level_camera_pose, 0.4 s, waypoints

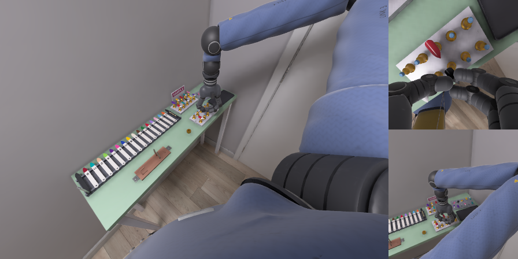R 85 514 572, 5 100 1, 98 -5 20, 0, tips 0 -12 159, 15 10 161, -15 5 159. Base. Camera 572, 0 77 64, 100 0 0
R521628393505600501598495520000t500500500i500500500m500500500 B500500500

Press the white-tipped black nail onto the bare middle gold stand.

R521629393506600500598494520000t500503498i500497498m500501500
